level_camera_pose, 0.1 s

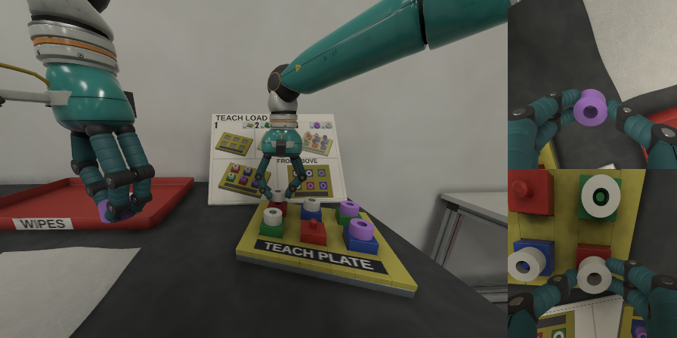R 60 157 377, -2 100 0, -99 -2 12, 26, tips 0 -22 145, 12 22 146, -12 22 146. L -174 94 193, 0 100 -1, -91 0 42, 26, tips 0 22 145, 12 -20 146, -12 -23 146. Base. Head 5 15. Camera 233, 0 26 97, 100 0 0
R515539344498600500401498512026t500500500i500500500m500500500 L456524298500600499409500542026t500500500i500500500m500500500 B500500500 E500500

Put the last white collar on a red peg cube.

R515540344498600500401498512011t500515494i500487496m500487496 L456524298500600499409500542011t500484494i500513495m500515495
